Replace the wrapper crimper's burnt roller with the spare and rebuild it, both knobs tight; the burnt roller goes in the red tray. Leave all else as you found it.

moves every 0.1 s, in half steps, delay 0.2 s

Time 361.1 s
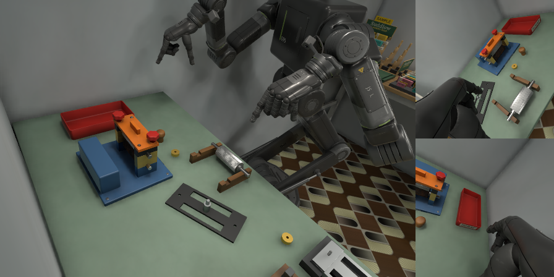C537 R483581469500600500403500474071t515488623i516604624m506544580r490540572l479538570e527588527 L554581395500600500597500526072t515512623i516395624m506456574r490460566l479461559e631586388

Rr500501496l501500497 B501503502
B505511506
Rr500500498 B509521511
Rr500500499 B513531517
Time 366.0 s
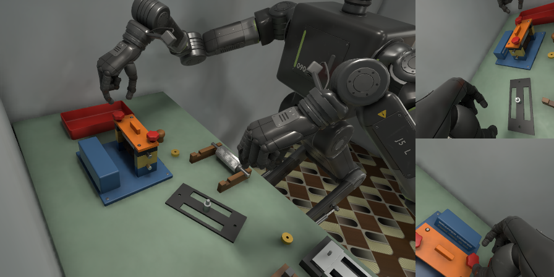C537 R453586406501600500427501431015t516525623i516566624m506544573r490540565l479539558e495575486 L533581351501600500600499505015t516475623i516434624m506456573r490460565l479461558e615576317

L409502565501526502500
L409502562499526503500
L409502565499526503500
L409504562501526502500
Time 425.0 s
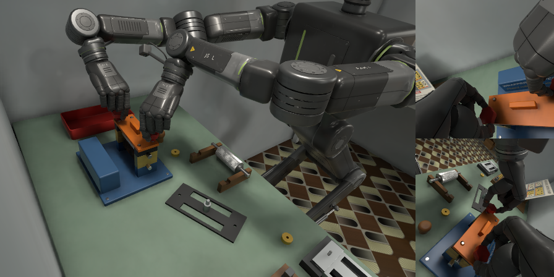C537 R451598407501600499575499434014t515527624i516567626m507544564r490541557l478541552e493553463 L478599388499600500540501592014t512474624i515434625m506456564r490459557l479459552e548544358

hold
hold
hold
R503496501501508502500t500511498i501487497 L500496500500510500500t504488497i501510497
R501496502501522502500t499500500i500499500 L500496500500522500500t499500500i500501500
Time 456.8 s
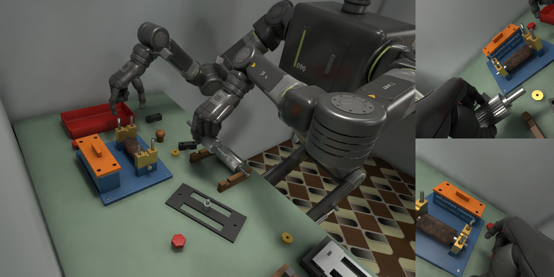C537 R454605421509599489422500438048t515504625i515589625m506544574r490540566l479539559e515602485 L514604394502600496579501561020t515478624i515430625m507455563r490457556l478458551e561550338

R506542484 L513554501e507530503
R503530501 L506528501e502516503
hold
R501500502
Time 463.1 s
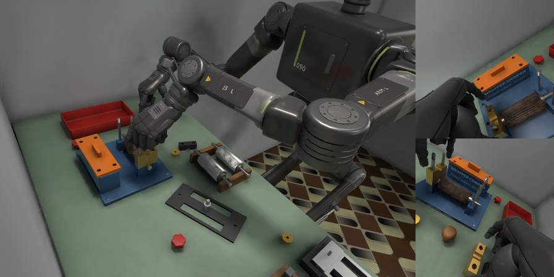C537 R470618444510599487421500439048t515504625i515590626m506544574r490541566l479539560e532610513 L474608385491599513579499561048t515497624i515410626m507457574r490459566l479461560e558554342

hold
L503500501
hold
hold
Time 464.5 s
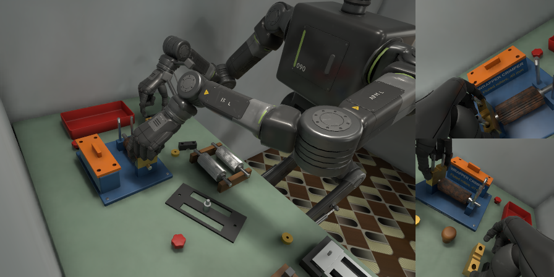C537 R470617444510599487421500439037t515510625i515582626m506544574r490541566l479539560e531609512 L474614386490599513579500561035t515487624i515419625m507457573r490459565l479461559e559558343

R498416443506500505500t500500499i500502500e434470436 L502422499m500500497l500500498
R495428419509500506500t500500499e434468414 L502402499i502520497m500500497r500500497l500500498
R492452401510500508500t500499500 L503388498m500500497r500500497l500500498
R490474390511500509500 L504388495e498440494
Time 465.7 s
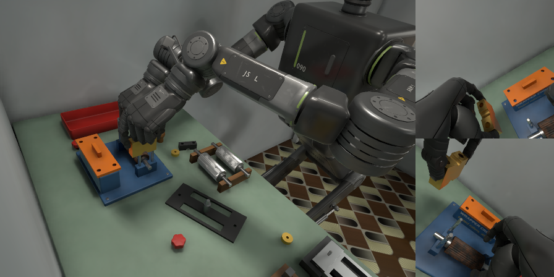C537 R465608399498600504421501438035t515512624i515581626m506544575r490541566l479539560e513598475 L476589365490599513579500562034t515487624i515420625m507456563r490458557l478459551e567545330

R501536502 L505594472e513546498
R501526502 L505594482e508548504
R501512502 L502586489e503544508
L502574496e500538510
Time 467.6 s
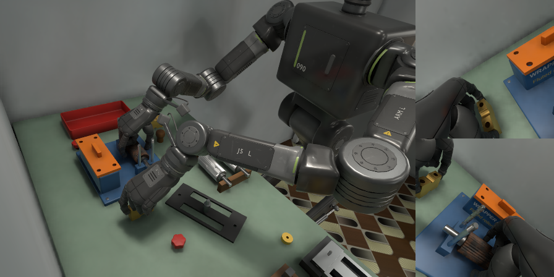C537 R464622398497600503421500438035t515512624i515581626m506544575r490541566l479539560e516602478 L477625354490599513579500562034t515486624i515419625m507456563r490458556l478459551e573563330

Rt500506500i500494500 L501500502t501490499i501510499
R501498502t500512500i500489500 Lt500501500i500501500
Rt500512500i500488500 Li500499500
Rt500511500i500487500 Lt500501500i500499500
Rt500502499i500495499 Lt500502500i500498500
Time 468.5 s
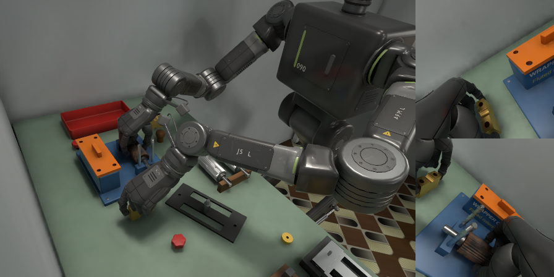C537 R464623398497600503421500438020t515521624i515570626m507544573r490541565l479539558e516602478 L477626354490599513579500562040t515490624i515416625m507456563r490458557l478459551e573563330

Rm500500497r500500497 Lm500500506
Rm500500497l501501498 Lm500500505r500500502l500500503
Ri505471490m500500497r500500497l500500498 L503494501m499500504r500500502l500500502
R501488502 Lr500500502l500500502
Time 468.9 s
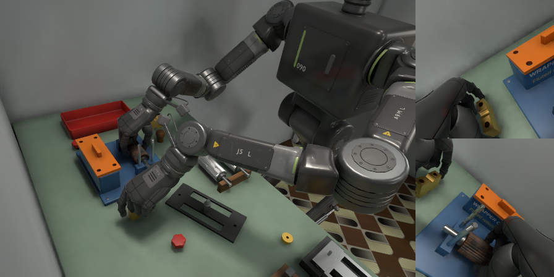C537 R464623398497600503421500438019t515522624i514570625m507544569r490540561l479539555e516602478 L477626354490599513579500562048t515497624i515410625m507457571r490460563l479461557e573563330

R501474502m500500497r500501497l500500498 L501494502t500499500m500500501r500500502
R501452502 L501490502r500500502
R501432502m500500497l500501499 L501484502
R502416499m500501498r499501498l500501499 L503472501
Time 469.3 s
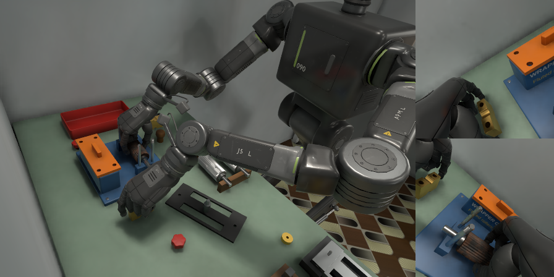C537 R464620398498600504421500438019t515523624i514570626m507544566r491541558l479539553e516601478 L477625354490599513579500562048t515496624i515410625m506456574r490460565l478461559e573563330

R502412499 L501460502
R502410499 L513450513497500499500
R503412501m500501499r500501499l500501499e462452487 L536450531494500499500e505472487
R494424512501508502500e460452501 L558458552493500500500
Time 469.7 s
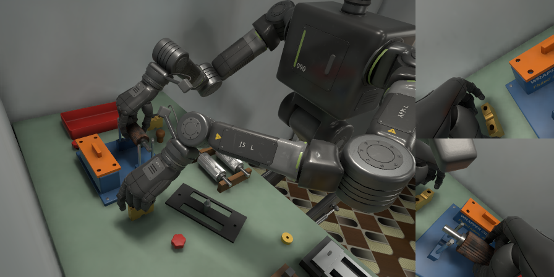C537 R464604398497600503421500438020t515523624i514570626m507545564r490542556l479541552e512596475 L477619354490599513579500562048t515496624i515410625m506457574r490460566l478461559e573561329

R474446530501522504500e470464509 L571470565492500498500
R462470543501532504500 L579482572491500497500
R455484548501536504500 L580486574489500498500
R454490549501538504500 L582492577490500500500e490504510
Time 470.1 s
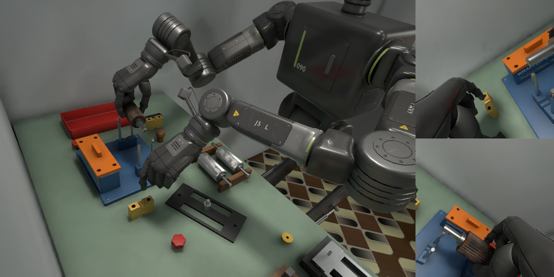C537 R461592401496600504416499446020t515523624i514570626m507546563r490543556l478541551e505588474 L489612364490599507579503562048t515496624i515410625m506457574r490460566l478461559e575556326

R456494549499538506500 L581496575490498500500e481506515
R456496549499538506500 L583498574489498498500e473510524
R458500548500536507500 L584500576489500498500e467516533
R457502547502536506500 L581502575489500498500e462520540
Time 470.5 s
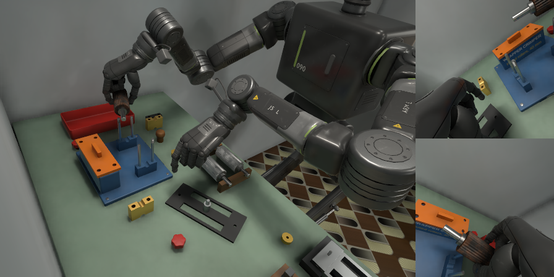C537 R451591411494600505405496470020t515523624i514570626m507546563r490543556l478542551e503587477 L505610379490599500578508562048t515496624i515410625m506457574r490460566l478461559e574557327

R457504547502538506500 L582506577491500497500e456520549
R455508548499538506500 L581508575491500497500e445502557
R457510547499536506500e503504498 L578512570490500500500e436482569
R457514547501536504500 L565516560492500498500e440476568
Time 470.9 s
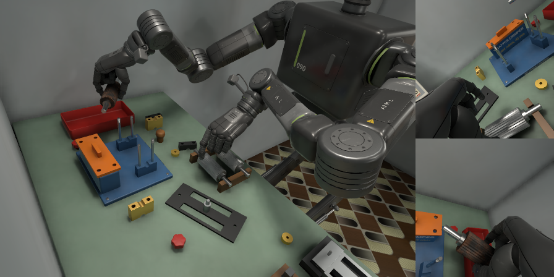C537 R442592421492599507400492496020t515522624i514570626m507546563r490543556l478542551e503586479 L522611394491599493578512561048t515496624i515410625m506457574r490460566l478461559e566560335

R459518546502538506500 L549520544493500497500e452478560
R457524547500538507500 L530516526496498498500e468482542
R457532547500538507500 L514508510e486490519
R459546543502534506500
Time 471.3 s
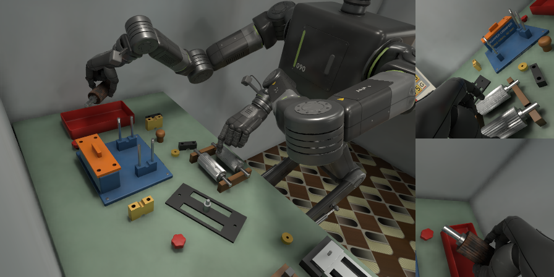C537 R433597431491599510403489523020t515522624i514570626m507546563r490543556l478542551e503586478 L533615404491599487578515560048t515496624i515410625m506457574r490460566l478461559e555557348

R466562538501530504500
R476564529501522504500
R487556516501514504500 L503498501
R496536505499506503500
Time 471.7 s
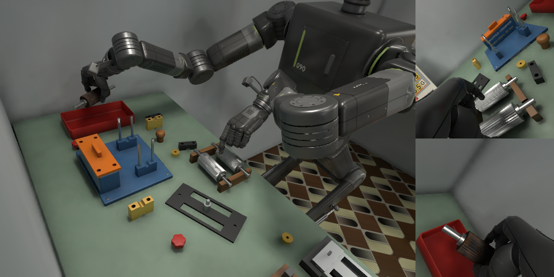C537 R424608440490599512411486544020t515522624i514570626m507546563r490543556l478542551e503587478 L534615405492599487578515561048t515496624i515410625m506457574r490460566l478461559e553556350

R503514501
hold
hold
R502494499
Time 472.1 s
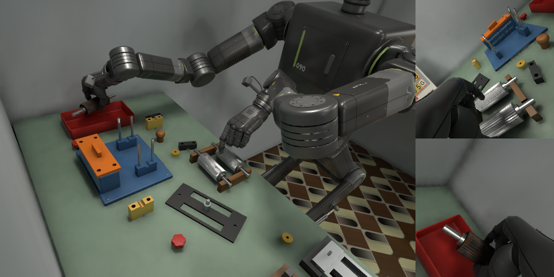C537 R423615441489599512414485548020t515522624i514570626m507546563r490543556l478542551e505589478 L534615405492599487578515561048t515496624i515410625m506457574r490460566l478461559e553556350

hold
Lt500497500i500503500
R504500499 L502506499t500495500i500505500
R504508499498498501500 L502516499t500495500i500505500
R504520499497498502500 L503528498500502500500t500495500i500505500
R504528502495498503500 L503534498t500495500i500505500
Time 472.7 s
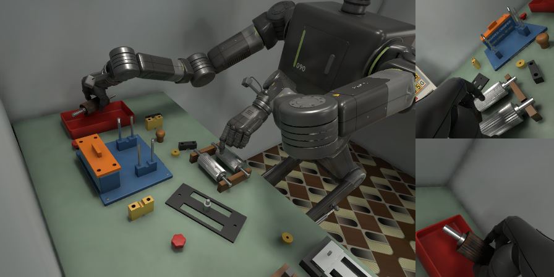C537 R423616441489599512414485548020t515522624i514570626m507546563r490543556l478542551e505589478 L534616405492599487578515561043t515493624i515414625m506457574r490460566l478461559e553556350

R504536502 L502534499i500505500
R503538501498498501500 L503532501501500502500t501487499i501513499m500500498r500499498l501500499
R503534498 L502524499t500499500i500502500m500500501r500499500l501500501e501508504
R503524498 L503518498i500497500m500500501r500500501
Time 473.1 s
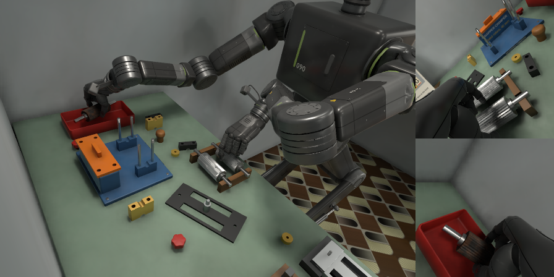C537 R423623442488599509413485547020t515522624i514570626m507546563r490543556l478542551e507593480 L534623405492599487578515560034t515487624i515420625m506457574r490460566l478461559e554560351

hold
hold
hold
R503498501
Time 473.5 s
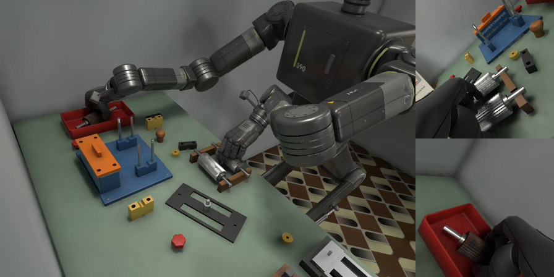C537 R423628441488599509413485547020t515522624i514570626m507546563r490543556l478542551e508594479 L534627405491599487578515560034t515487624i515419625m506457574r490460567l479461560e554561351

hold
Rt501515497i503484496 Lt500494500i500506500
Rt500499500i500499500 Lt500488500i500511500
R503496501i500501500 L503500501t500488500i500512500
R502494499t500499500i500502500 Lt500489500i500511500
R502488499t500499500i500502500 Lt500501500i500502500
R502474499t500498500i500502500 L502498499t501491498i501511498m500500498r500500498l500500498
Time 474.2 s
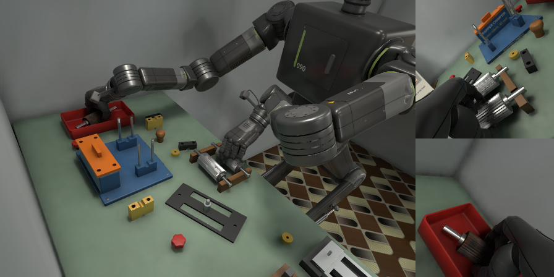C537 R423628441488599509413485547023t515520624i514571626m507546563r490543556l478542551e508594479 L534627405491599487578515560021t515479624i515428625m506457574r490460567l479461560e554561351

R503454501t500492500i500508500m500499504r500500503l500499503 Lt502480494i503521493m500500497r500500497
R503434501t500491500i500508500m500498507r500499503e483480504 Lt503472491i504527490m500500497l500500497
R514432500497492499500t500494500m500498507r500498507l501498506 L503490501m500500497r500500497
R533442502496478498500t500499500m500499507r500499504l500499504 L503474501t502471491i504528491m500500497r500500497l501500497
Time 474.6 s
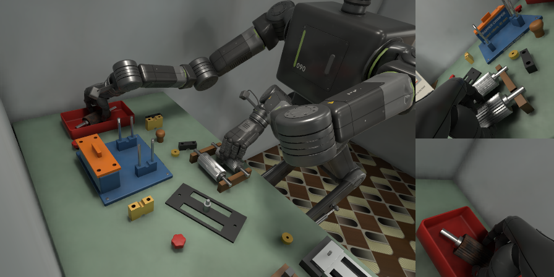C537 R423623441488599509413485547028t515518624i514575626m507545563r490543556l478541551e508593480 L534627405491599487578515560020t515478624i515430625m507456573r490460565l479461559e554561351

R551466504495466493500l500500502 L500450500m500500497r500500497
R557478505495462493500m499500503r500500502l500500502 L497426499m500500497r500500497l501499498e493454493
R558486506495460493500i501500500 L489404498m500500497r500500497l500500498e484412499
R557490505494460495500r500500502 L479394498e484374501
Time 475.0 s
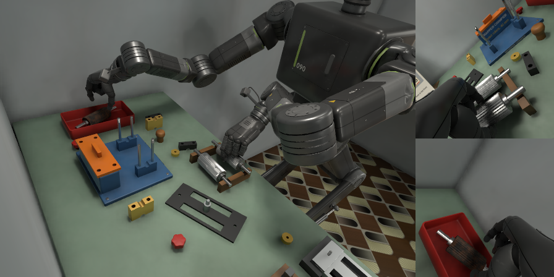C537 R428612441488599505407487535035t515512624i514581626m507543573r490541562l478540556e507594486 L534623405491599487578515560019t515477624i514430625m507456569r490460561l479461555e554560351

R557492505493462493500m500500501r500500502l501500502 L463392496501500497500m500500497r500499497l500500498e495352503
R557496505493462493500 L448396495e509352506
R556496503494462495500 L435408494502500496500e519388496
R556498503495460493500r500499501 L421420491505500497500m500499498r500499499l500499499e522432490
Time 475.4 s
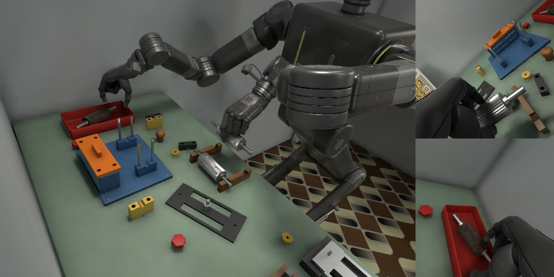C537 R440611442492600499401492508034t515513624i515581626m506543574r490541564l478539558e512598498 L529603404492599487578514560019t515478624i514430625m507456566r490460558l479460553e551537351

R556500503494460492500 L410436489505500497500e515464490
R554500504493462493500 L399448487504500495500e504482502
R556506503493462493500 L393466489504500495500i505528490r499499499l500499499
R556504503494460495500 L388474489505500497500
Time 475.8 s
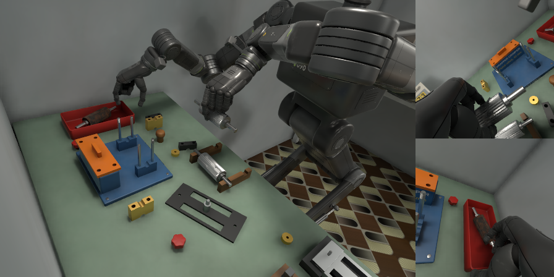C537 R451610443498600493402496481034t515513624i515581626m506543574r490540566l479539560e517599509 L514587403495599490579511561019t515478624i514430625m507456563r490459557l478459552e555520350

R556508503494462495500 L392492487505500497500
R553512503494464495500 L392506487503500498500
R546516503495468493500 L393522489503500498500
R536522502497476495500 L396536489503500498500e467570544
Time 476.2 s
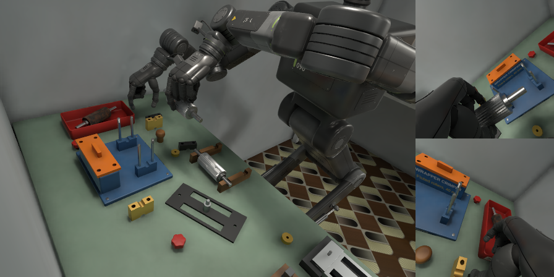C537 R462612444504599489411499455034t515513624i515581626m506543574r490540566l479539560e521600518 L491582401499600493579505561020t515478624i515430625m507455563r490458556l478458551e553522353

R523520501498486497500 L413556490503500498500e469596543
L433580490e477610540
R503498498500498500500 L461592496500500500500e488594535
L486600497e497582524
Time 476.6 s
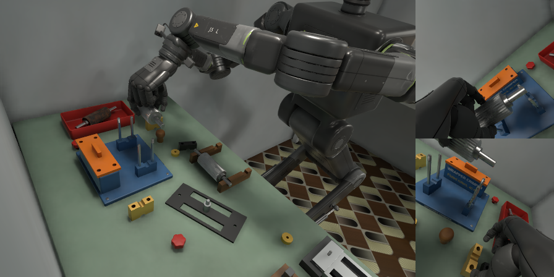C537 R470617444509599488420500440034t515513624i515581626m506543574r490540566l479539560e526601524 L470590399503600495579500561020t515477624i515430625m507455563r490458556l478458551e546535361

R503498501 L500588500499500503500e502568513
R503498501 L504570502e504560512
L504544502e504544509
hold
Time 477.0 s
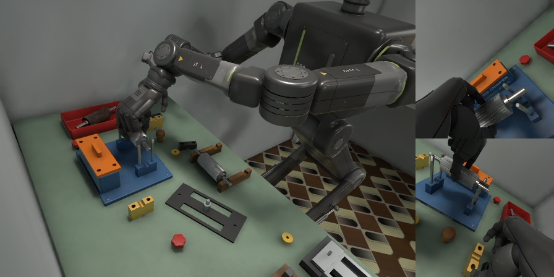C537 R470617444510599488421500439034t515513624i515581626m506543574r490540566l479539560e526600524 L464609398504600496579500562020t514477624i515430625m507455563r490458556l478458551e545552366

hold
hold
hold
hold
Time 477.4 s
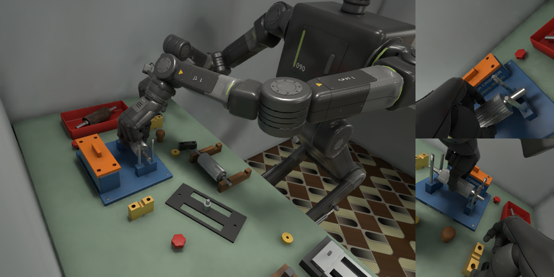C537 R470617444510599488421500439034t515513624i515581626m506543574r490540566l479539560e526601524 L464615398503600496579500562020t514477624i515430625m507455563r490458556l478458551e546557367

hold
R503498498
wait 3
Rt500494500i500506500 L503504498493498493500
Rt500491500i500509500 L504514495487498487500
R502504499 L503522498485498489500t504471491r500499500
R502510499 L503520498490500492500
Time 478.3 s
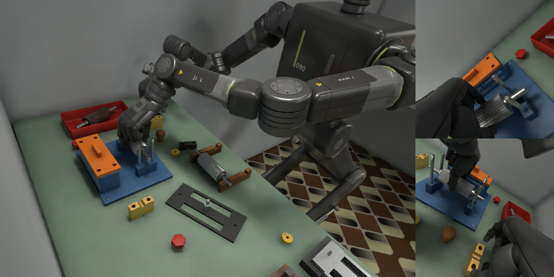C537 R470617444510599488421500439036t515512625i515582626m506543574r490540566l479539560e526601524 L464616398505600494579500562020t514477624i515430625m507455563r490458556l478458551e546557368

R503518498 L501514502
R503524498498500501500 L499504503
R503530498 L499498506
R503530501 L499496503501498502500
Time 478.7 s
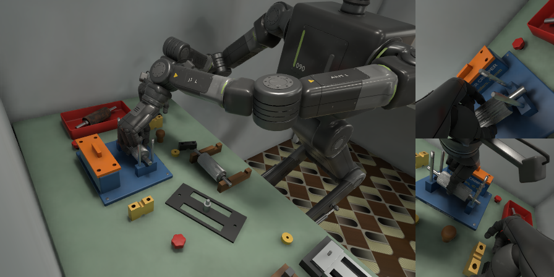C537 R470620444510599488421500439048t515504624i515590626m506543574r490540566l479539560e527601524 L465620397511598487578500562020t515478624i516430625m507455563r490457556l478458551e544559375

R503520501 L501500502507498507500
L503502498512500511500
L505506497515500511500
L505506494513500513500
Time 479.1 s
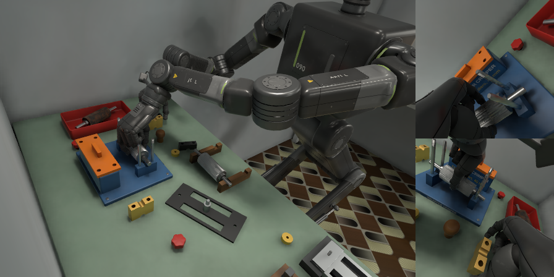C537 R470626444510599487421500439048t515504624i515590626m506543574r490540566l479539560e529603524 L464621398509599488578500563020t514477624i515430625m507455563r490457556l478458551e545560375

hold
L503498498504500502500
hold
hold
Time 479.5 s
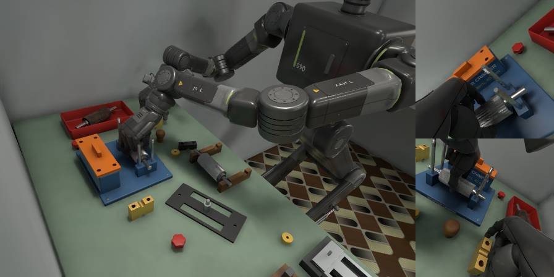C537 R470626444509599487421500439048t515504624i515590626m506543574r490540566l479539560e529603524 L464623398502600497578501563020t515478624i516431625m507455563r490457556l478458551e547562368

hold
Lt502485497i502514497
Lt499500500i500501500
L503496498t500501500i500499500
L502494499t500501500i500499500
L503488501t500501500i500498500
L503478501t500502500i500498500
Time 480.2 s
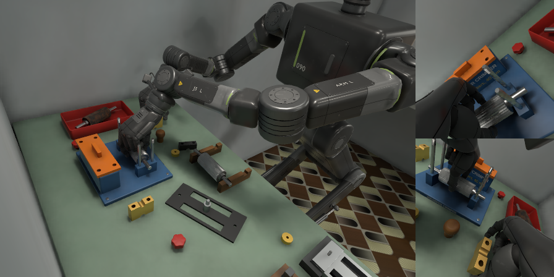C537 R470626444509599487421500439048t515504624i515590626m506543574r490540566l479539560e529603524 L464623398502600498578500563023t515480625i516429626m507455563r490457556l478458551e547562368

L504464499t500508500i500491500m500501504r500500503l500501503
L503450498t500513499i500486499m500502507r500501504e496470491
L503428491t500514500i500485500m500502507r501503505l501502506e499458481
L508410480501500502500m500500506r500502505l501501503e503452469
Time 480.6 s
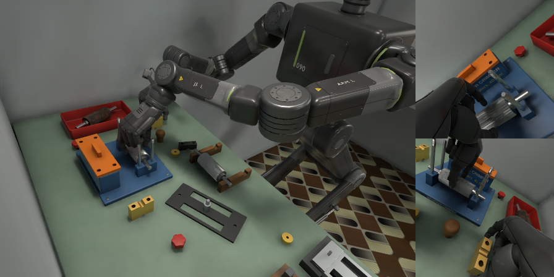C537 R470626444509599487421500439048t515504624i515590626m506543574r490540566l479539560e529603524 L465618398502600498578500563030t515485625i516423626m507456565r490457558l478459552e547560367

L515404458505500504500t500504500m499499505r500500504l500500503e513454445
L522414436506502505500r500499503l500500502
R503498498 L529434412509500506500r500500502
L532454398510500508500m500500501r500500502
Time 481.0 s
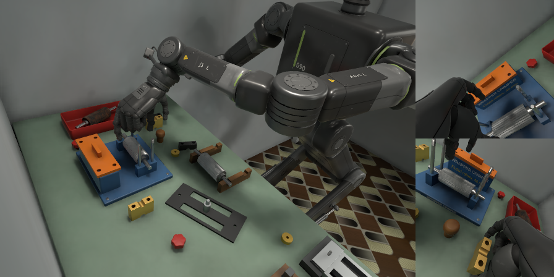C537 R470626444509599487421500439048t515504624i515590626m506543574r490540566l479539560e529603524 L466601392500600499578500563048t515496625i516410626m506457573r490459563l478460557e548551360

L534484391512500506500l501500501
L536510393512502506500r500500501e569512416
L531538401510502508500e569522428
L528560410507500507500l500501501
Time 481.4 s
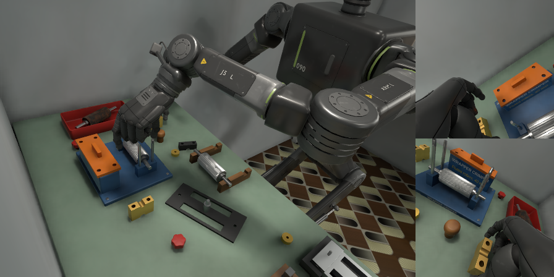C537 R470626443509599487421500439048t515504624i515590626m506543574r490540566l479539560e529603524 L472594372495600506578500562047t515496624i516410626m506457574r490459565l479460558e558549341

L524580433506500505500
L517586454505500504500
L512576475
L505558489
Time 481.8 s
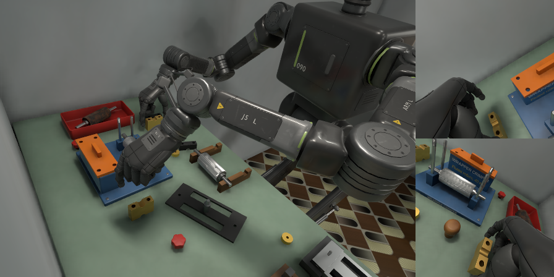C537 R470626443509599487421500439048t515504624i515590626m506543574r490540566l479539560e530603524 L477607356491599512579500562047t515496624i516410626m506457574r490459566l479461559e571555329

L502530496
hold
hold
hold
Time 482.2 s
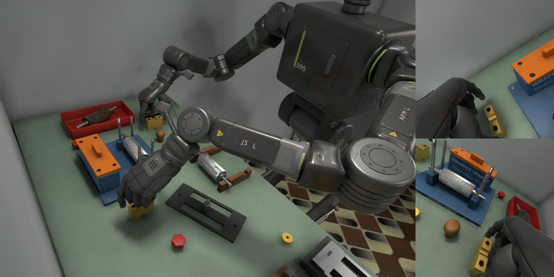C537 R470626443509599487421500439048t515504624i515590626m506543574r490540566l479539560e530603524 L477617353490599512579500562047t515496624i516410626m506457574r490459566l479461560e574562329

L502504499
L502510499501500502500
L502520499e501504502
L502524499
L500530500
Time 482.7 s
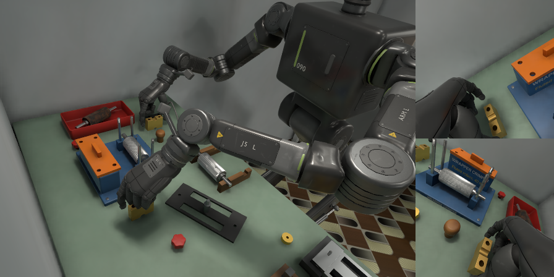C537 R470626443509599487421500439048t515504624i515590626m506543574r490540566l479539560e530603524 L478619353490599513579500562047t515496624i516410626m506457574r490459566l479461560e574563329

L501532502
L503520501
hold
hold
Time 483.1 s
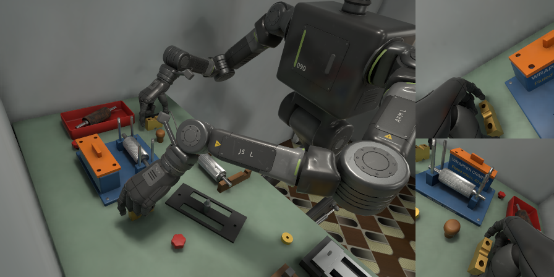C537 R470626443509599487421500439048t515504624i515590626m506543574r490540566l479539560e530603524 L477625353490599513579500562047t515496624i516410626m506457574r490459566l479461560e574565330

hold
Lt500494500i499504500
L502496499t500489500i499510500
Lt500488500i500510500
Lt500489500i500510500
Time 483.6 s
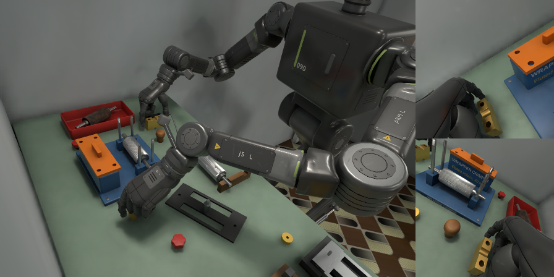C537 R470626443509599487421500439048t515504624i515590626m506543574r490540566l479539560e530603524 L477626353490599513579500562046t515495624i515411626m506457574r490459566l479461560e574566330

Lt500501500i501500500
Lt501494499i501507499m500500499r500500499l500500499
Lt501487498i501514498m500500497r500500497l501500497
L503496501t501481497i501518497
L503488501t501482498m500500497r500500497l501499497
L503478501t501480497i502520497m500500497r500500497l501499497
